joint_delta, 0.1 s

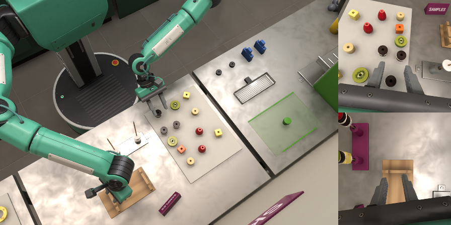R joints 106 21 -124 63 -80 84 122, 755 -266 912, 2 -34 -94, -100 -8 1, 30. L joints 99 30 -112 120 44 -72 -83, 591 74 884, 66 -6 -75, -10 -99 -1, 41. Torso joints 552. Base. Camera 956 -197 1936, -29 26 -92, 63 78 2

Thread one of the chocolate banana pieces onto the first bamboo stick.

R500499499501499500502500 L471467494483440488537500 B500500500
